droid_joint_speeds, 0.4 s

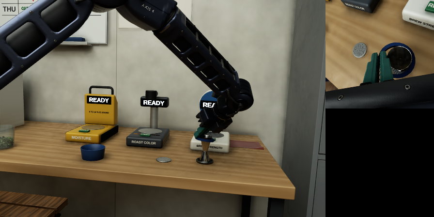R joints -34 43 4 83 45 71 69, 684 528 1006, -53 48 -70, 76 64 -14, 4. Camera 714 -480 1231, -16 98 -13, 99 16 3

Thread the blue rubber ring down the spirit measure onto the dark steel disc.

[0.08, -0.08, 0.09, 0.29, 0.24, -0.47, -0.62, 1.00]
